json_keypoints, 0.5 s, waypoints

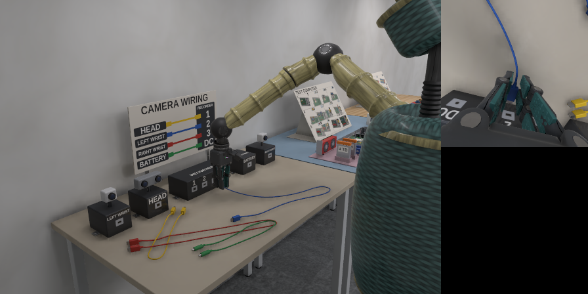R 792 -123 887, 3 1 -100, 4 100 1, 17. Base. Camera -121 969 1485, 61 -73 -30, -77 -63 -3
{"arm": {"points": [787.9, -123.7, 1007.0, 790.9, -141.1, 886.9, 792.5, -104.2, 887.3]}, "base": [0.0, 0.0, 0.000]}

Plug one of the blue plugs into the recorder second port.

{"arm": {"points": [801.7, -124.2, 996.5, 805.9, -133.5, 876.5, 806.7, -113.6, 876.7]}}
